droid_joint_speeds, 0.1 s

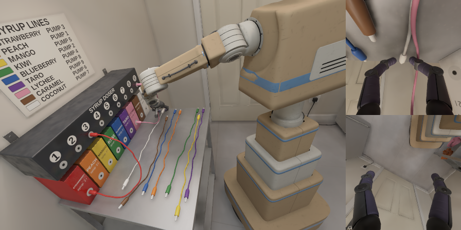R joints -15 138 25 136 -55 31 73, 272 -345 285, 0 0 -100, 0 100 0, 126, tips 0 -74 146, 0 74 147. L joints 48 70 -78 68 -24 12 -21, 459 540 21, 57 -20 -80, 33 94 0, 28, tips 0 21 146, 0 -24 147. Torso joints 542. Base. Camera -477 569 609, 82 -8 -57, -25 -94 -22

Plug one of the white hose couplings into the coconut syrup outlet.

[0.00, 0.00, 0.00, 0.00, 0.00, 0.00, 0.00, 0.00, 0.000, 0.000, 0.000, 0.000, 0.000, 0.000, -0.02, -0.03, 0.00, -0.04, 0.02, 0.02, -0.01, 0.85, 0.000, -0.020, 0.000, 0.000, 0.012, 0.001, 0.000, 0.000, 0.000, 0.00]
